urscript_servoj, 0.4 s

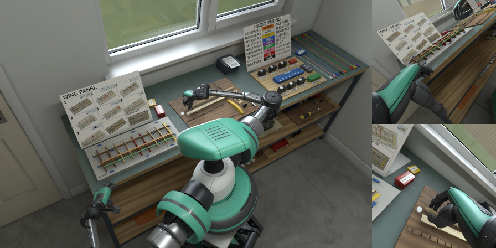R joints 91 103 -85 126 58 -62 59, 443 -439 943, 7 2 -100, 89 -44 5, 15, tips 15 32 125, 23 61 126, 6 62 126, -10 40 66, -22 39 59. L joints 48 85 -58 118 124 -36 -42, 423 205 873, -4 -36 -93, -62 74 -26, 96, tips 15 12 123, 21 -106 124, 4 -106 125, -13 -107 122, -28 -104 102. Torso joints 221. Base. Camera -157 567 2106, 34 -57 -75, -84 -55 4
servoj([1.5954, 1.7961, -1.4786, 2.2029, 1.0146, -1.0776, 1.0375]) # right
rq_move(216) # right
set_thumb([0.015, 0.032, 0.125]) # right
set_index([0.023, 0.061, 0.126]) # right
set_middle([0.006, 0.062, 0.126]) # right
set_ring([-0.010, 0.040, 0.066]) # right
set_little([-0.022, 0.039, 0.059]) # right
servoj([0.8462, 1.4881, -1.0106, 2.0619, 2.1702, -0.6296, -0.7412]) # left
rq_move(0) # left
set_thumb([0.015, 0.012, 0.123]) # left
set_index([0.021, -0.106, 0.124]) # left
set_middle([0.004, -0.106, 0.125]) # left
set_ring([-0.013, -0.107, 0.122]) # left
set_little([-0.028, -0.104, 0.102]) # left
set_torso([0.221])
set_base([0.000, 0.000, 0.0000])

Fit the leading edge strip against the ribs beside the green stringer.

servoj([1.6013, 1.9081, -1.4870, 1.9833, 1.2485, -0.9514, 0.6306]) # right
rq_move(211) # right
set_index([0.023, 0.062, 0.126]) # right
set_little([-0.021, 0.039, 0.058]) # right
servoj([0.8444, 1.4857, -1.0125, 2.0596, 2.1681, -0.6284, -0.7424]) # left
set_torso([0.222])
set_base([0.000, 0.000, 0.0001])
